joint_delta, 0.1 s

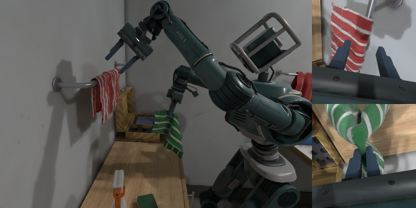R joints 101 27 -80 111 90 -99 87, 419 -61 276, 25 -1 -97, 6 100 0, 10. L joints 113 24 -65 62 67 -93 -58, 634 179 530, 70 -3 -71, 71 -3 70, 50. Torso joints 392. Base. Camera 513 781 585, -2 -95 -30, -100 1 3

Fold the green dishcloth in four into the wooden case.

R498495501509501500513496 B500500500
